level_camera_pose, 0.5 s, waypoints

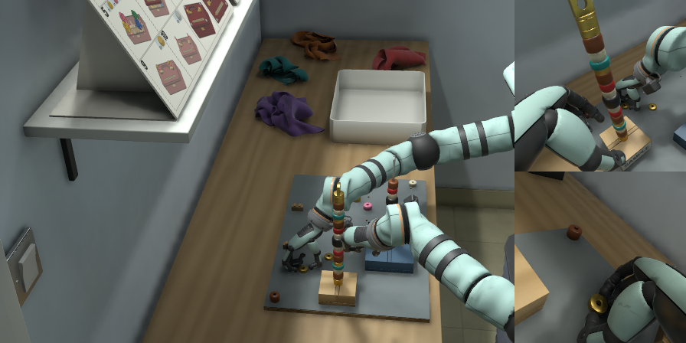R 46 1166 1382, 4 96 -26, -99 0 -15, 16, tips 14 18 90, 14 57 92, 5 36 62. L 164 1004 1250, 15 89 43, 95 -1 -32, 27, tips 13 -12 104, 13 -67 106, 5 -36 62. Base. Camera 1176, -3 54 84, 100 5 0
R511792595504596474401500485016t500500500i500500500m500500500 L541751563515589543595499468027t500500500i500500500m500500500 B500500500

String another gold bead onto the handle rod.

R512792595504596474401500485006t501506500i501494500 L541751563515589543595499468028i500500499
